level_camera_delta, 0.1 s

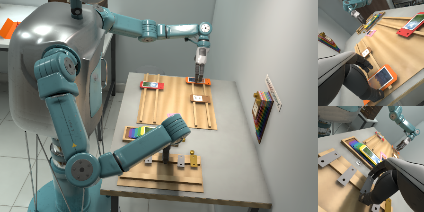R 81 775 852, 0 100 1, 4 -1 100, 55, tips 15 12 125, 21 82 126, 4 82 126. L 246 768 1417, 0 100 0, 4 0 100, 65, tips 15 -6 124, 21 -87 126, 4 -87 125. Base. Camera 808, 4 56 83, 100 -7 0

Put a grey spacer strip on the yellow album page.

R506475524500500500485t500504500i500498500m500498500 L500500500500500500501t500500500i500500500m500500500
